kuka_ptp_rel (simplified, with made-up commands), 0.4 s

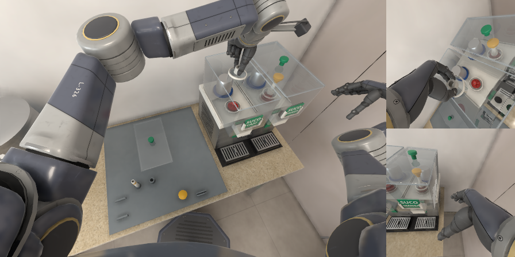R joints 38 68 33 37 16 -100 -43, 561 -498 355, -4 50 -87, 100 8 0, 96, tips 15 -12 123, 21 106 124, 4 106 125, -13 107 122, -28 104 102. L joints -9 99 -87 55 64 -85 64, 588 -103 459, -7 5 -100, -100 -1 7, 19, tips 15 -29 124, 24 -62 125, 5 -64 125, -10 -43 56, -22 -42 51. Torso joints 757. Base. Head 6 57. Camera 105 4 819, 54 6 -84, 10 -100 0

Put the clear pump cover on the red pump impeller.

R: PTP_REL {A1 -0.08, A2 0.03, A3 0.00, A4 0.26, A5 0.00, A6 -0.20, A7 0.14}
L: PTP_REL {A1 -8.10, A2 -8.10, A3 -4.10, A4 -11.63, A5 -5.15, A6 4.89, A7 6.07}
L: GRIP(4.0)
SET_torso({t1 -1.2})
